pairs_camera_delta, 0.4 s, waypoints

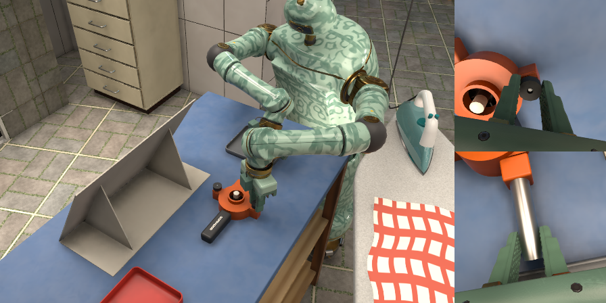R 86 53 1286, -31 93 19, -84 -36 41, 24. L 78 139 1137, 0 76 66, 42 60 -68, 24. Base. Camera 1722, 0 -76 -66

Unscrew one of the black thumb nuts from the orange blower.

R: position x=+0 y=-1 z=+0 rotation rx=-0.1 ry=+0.1 rz=+0.0 grip=-24 | L: position x=+1 y=+0 z=-1 rotation rx=+0.4 ry=-36.7 rz=-32.0 grip=-24 | base forward=+0 left=+0 turn_left=+0.0
